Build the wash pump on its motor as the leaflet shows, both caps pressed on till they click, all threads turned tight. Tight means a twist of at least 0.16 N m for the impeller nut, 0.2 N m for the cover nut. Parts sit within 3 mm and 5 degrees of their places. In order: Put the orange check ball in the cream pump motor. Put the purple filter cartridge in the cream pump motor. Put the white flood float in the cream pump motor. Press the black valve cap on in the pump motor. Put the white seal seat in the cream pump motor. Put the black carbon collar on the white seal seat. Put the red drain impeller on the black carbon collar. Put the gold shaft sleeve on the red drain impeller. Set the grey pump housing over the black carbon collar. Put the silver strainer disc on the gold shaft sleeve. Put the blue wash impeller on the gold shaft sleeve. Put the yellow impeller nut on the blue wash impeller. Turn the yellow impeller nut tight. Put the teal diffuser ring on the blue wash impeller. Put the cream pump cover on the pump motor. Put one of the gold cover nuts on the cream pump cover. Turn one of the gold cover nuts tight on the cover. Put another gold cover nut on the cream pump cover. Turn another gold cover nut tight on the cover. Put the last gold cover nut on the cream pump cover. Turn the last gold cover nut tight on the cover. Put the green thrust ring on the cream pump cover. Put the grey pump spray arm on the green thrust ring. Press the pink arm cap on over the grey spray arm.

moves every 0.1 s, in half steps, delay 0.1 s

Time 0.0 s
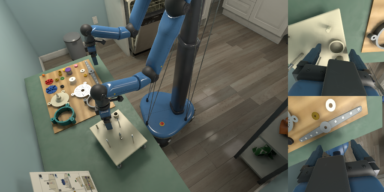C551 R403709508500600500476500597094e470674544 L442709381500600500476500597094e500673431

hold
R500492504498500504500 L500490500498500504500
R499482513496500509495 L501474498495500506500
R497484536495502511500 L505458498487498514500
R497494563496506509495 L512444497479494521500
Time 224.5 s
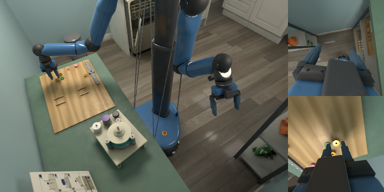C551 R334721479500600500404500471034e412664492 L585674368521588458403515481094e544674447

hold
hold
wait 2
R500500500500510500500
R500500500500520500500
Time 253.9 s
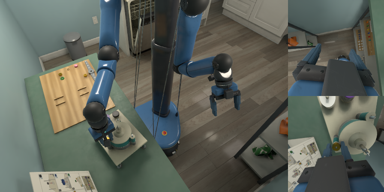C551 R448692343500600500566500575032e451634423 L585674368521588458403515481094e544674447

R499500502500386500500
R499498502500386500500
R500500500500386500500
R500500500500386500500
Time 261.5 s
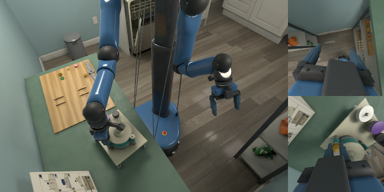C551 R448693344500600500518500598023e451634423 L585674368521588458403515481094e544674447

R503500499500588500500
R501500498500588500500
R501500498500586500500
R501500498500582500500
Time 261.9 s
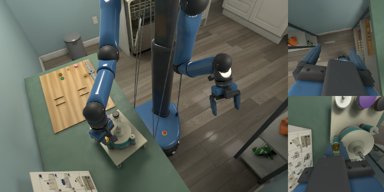C551 R448693344500600500568500573024e451634423 L585674368521588458403515481094e544674447

R501500498500552500500
R500500500500520500500
hold
hold
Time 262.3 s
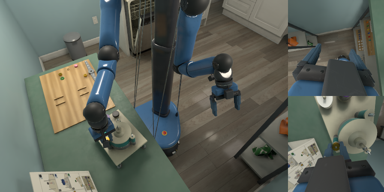C551 R448693343500600500583500555025e451634423 L585674368521588458403515481094e544674447

hold
R499500502500530500500
R499500502500554500500
R499500502500538500500
R500500500500514500500
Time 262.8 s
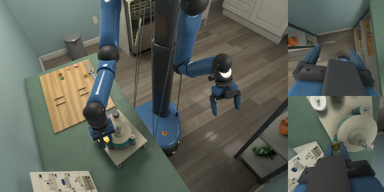C551 R448693344500600500594500534025e451634423 L585674368521588458403515481094e544674447

hold
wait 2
R500500500500500500510
R500500500500500500506
hold
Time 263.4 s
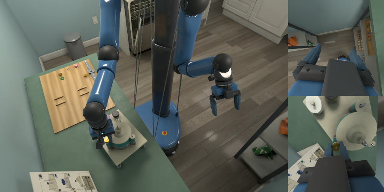C551 R448693344500600500595500531025e451634423 L585674368521588458403515481094e544674447

hold
hold
hold
R500498500
hold
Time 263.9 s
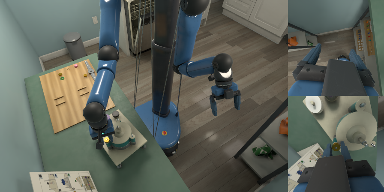C551 R448693343500600500595500531031e451634423 L585674368521588458403515481094e544674447

hold
hold
R499484502
R497468507500498500500
R487472527500490500500
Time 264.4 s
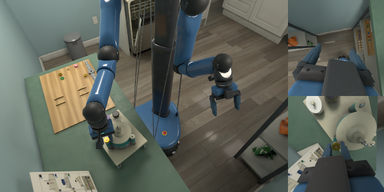C551 R448689344500600500595500532031e451635424 L585674368521588458403515481094e544674447

R477486553500480500500
R465506579500474500500
R455518596500470500500
R451524605497466501500
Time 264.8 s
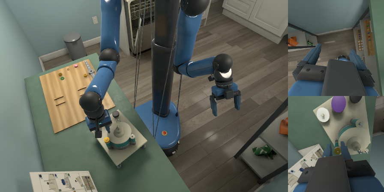C551 R442689357500600500589500546031e448650437 L585675368521588458403515481094e544674447

R450526607492462503500
R450528607491460505500
R450528607493458506500
R450528607495454506500
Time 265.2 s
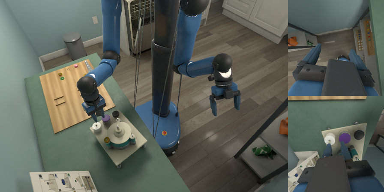C551 R431694380499600493572506569031e446665460 L585674368521588458403515481094e544674447

R450526607497452507503
R449526609501450507500
R449528609506448507500
R451528610506448505500
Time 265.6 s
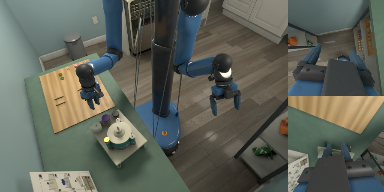C551 R420700404497600491542510590031e447672481 L585674368521588458403515481094e544674447

R451526610507448503500
R450526611510448502500
R452528612510448502500
R452528612511448501500
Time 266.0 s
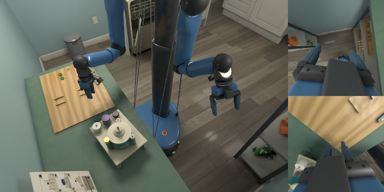C551 R410705428498600495504505600034e452674496 L585674368521588458403515481094e544674447

R450526611510448498500
R451526610507450499500
R451526610504452500500
R451526610502456501500
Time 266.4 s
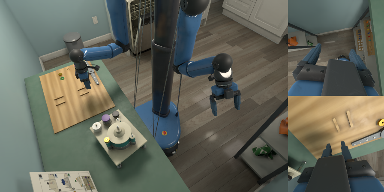C551 R400711452500600499466501594034e459674502 L585674368521588458403515481094e544674447

R449526609502458501500
R453526606504462502500
R456524599501466503500
R461522583501474503500
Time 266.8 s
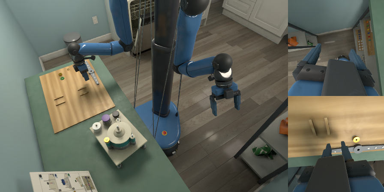C551 R389717475501600499439501580034e463673501 L585674368521588458403515481094e544674447

R469518567504482502500
R480516544504488502500
R489516524502492501500
R495510511
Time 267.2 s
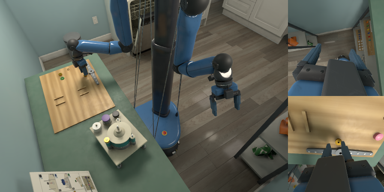C551 R384721487500600500430500571034e462674500 L585674368521588458403515481094e544674447

hold
hold
hold
hold
hold
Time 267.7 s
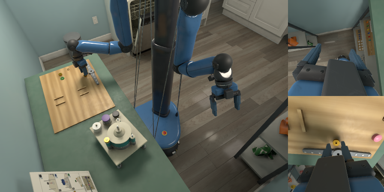C551 R383721488500600500429500570034e461674500 L585674368521588458403515481094e544674447

hold
R500510500
R500520500
R502524501
R500522500
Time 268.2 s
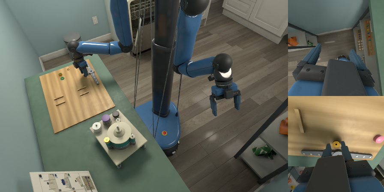C551 R383725488500600500429500570034e462674500 L585674368521588458403515481094e544674447

R500520500
R500516500
hold
hold
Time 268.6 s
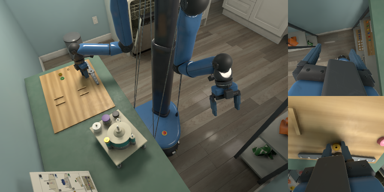C551 R383728488500600500429500571034e462674500 L585674368521588458403515481094e544674447

R499500502500500500482
hold
hold
hold
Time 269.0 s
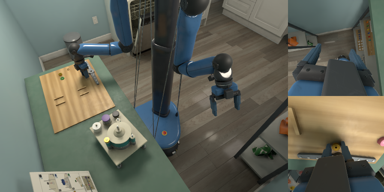C551 R383729488500600500429500571025e462674500 L585674368521588458403515481094e544674447

hold
hold
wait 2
R503484493500498500500
R508472482500496500500
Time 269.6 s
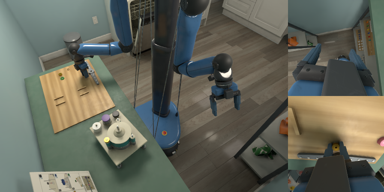C551 R383727488500600500429500570025e462674500 L585674368521588458403515481094e544674447

R521470459500486500500
R532470436500476500500
R542466416500464500500
R550462402498458499500
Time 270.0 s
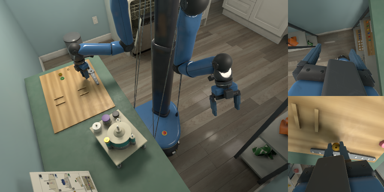C551 R390720475500600501418499557025e464673502 L585674368521588458403515481094e544674447

R554460397498458499500
R554462397498462499500
R554462397498462499500
R556460398498460499500
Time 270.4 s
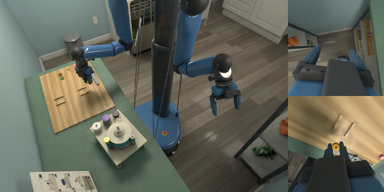C551 R402712452499600501404499529025e460674504 L585674368521588458403515481094e544674447

R556460398494458504500
R557460396489454506500
R559460397486456507500
R561460398486460507500
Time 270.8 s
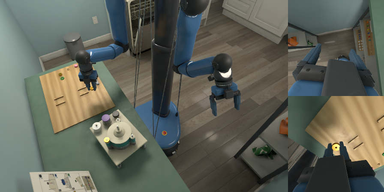C551 R414703430495600494400495497025e454674498 L585674368522588458403515481094e544674447

R563460399487462505500
R563460399487462505500
R565460398487458505500
R567458399489456504500
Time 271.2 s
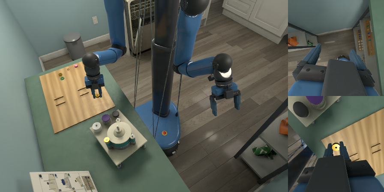C551 R428695408494598483406489468025e451673486 L585674368522588458403515481094e544674447

R569458404492460503500
R571460405492464503500
R571460405494462504500
R573458406496458505500
